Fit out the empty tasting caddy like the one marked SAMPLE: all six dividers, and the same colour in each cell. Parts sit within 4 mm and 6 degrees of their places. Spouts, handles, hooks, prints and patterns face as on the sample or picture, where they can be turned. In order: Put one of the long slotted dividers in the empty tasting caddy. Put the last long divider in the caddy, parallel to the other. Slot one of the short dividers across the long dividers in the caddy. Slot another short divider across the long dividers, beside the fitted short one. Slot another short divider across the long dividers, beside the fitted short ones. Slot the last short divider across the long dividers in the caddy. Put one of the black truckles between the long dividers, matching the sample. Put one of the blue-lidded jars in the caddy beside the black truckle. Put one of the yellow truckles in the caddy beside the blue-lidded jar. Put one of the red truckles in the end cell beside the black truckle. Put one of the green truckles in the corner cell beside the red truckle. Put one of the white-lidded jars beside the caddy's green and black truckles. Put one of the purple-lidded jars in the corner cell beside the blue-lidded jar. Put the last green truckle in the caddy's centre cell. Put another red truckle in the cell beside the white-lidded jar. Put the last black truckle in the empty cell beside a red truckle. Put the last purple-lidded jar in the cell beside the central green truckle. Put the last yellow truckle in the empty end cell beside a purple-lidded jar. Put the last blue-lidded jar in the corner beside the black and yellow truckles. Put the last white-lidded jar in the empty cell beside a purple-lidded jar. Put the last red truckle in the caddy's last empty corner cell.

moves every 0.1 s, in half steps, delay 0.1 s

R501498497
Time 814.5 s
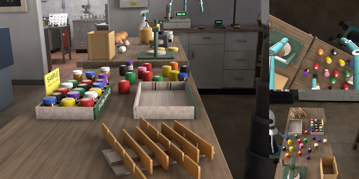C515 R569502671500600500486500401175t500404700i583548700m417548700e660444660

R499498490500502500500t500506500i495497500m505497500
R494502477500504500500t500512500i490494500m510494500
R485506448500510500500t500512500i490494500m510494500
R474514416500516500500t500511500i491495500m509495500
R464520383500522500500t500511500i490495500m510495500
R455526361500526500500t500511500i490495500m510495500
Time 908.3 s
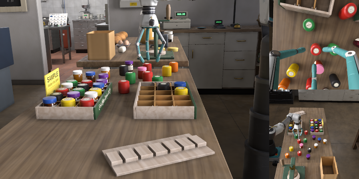C515 R517555593500600500408500540061t500463699i532518699m468519699e580475656

B501490499
hold
hold
R496510487
R492524482500498500500
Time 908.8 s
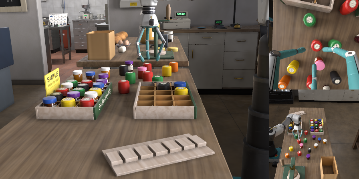C515 R517554596500600500408500540061t500463699i532518699m468519699e580475661

R491536478
R488536477500498500500
R493526479
R496514487
hold
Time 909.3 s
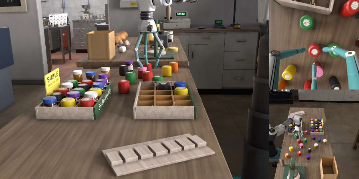C515 R515561592500600500408500539061t500463699i532518699m468519699e578478658

hold
hold
R502516499
R503534501
R503552501
R502556499t500503500i498499500m502499500
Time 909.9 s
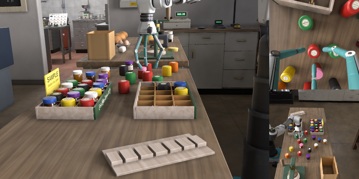C515 R515563592500600500408500539061t500463699i532518699m468519699e577480657

R502542499t500505500i496498500m504497500
R501524497i496498500
Rt500505500i496498500m504497500
R501502497t500505500i496498500m504498500
Rt500505500i496498500m504498500
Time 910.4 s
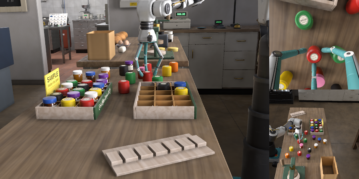C515 R515571592500600500408500539051t500468699i528516699m472516699e578483656

Rt500505500i496498500m504498500
Rt500499500i496498500m499500500
Rt500504499i495497499m505497499
R501496497t500512497i485491496m515491496
R501484497t500520494i477486492m525486492
R501466497500498500500t500521493i474485490m527485490
R503432491498492501500t500520494e497466509
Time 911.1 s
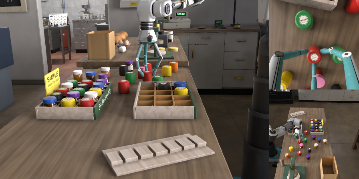C515 R515571592500600500408500539041t500474699i524514700m476514699e578483656

R506404479498482501500t500518495m525484491e492456509
R515394455500458500500e479450499
R522404427500432500500
R530432404502408499500
R534458392502394499500
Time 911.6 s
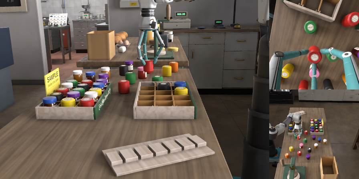C515 R516555587500600500402500521040t500475698i523514699m477514699e575476657

R537482387501388497500
R536494385499388498500e447496446
R537502383499386498500e445496440
R536506385500388500500
R535510389500392500500
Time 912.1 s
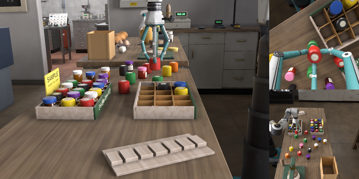C515 R523551565500600500414500449040t500475698i523514699m477514699e564474646

R532510399498402501500
R526508420497422499500
R519506443498444501500
R512502467500468500500
hold
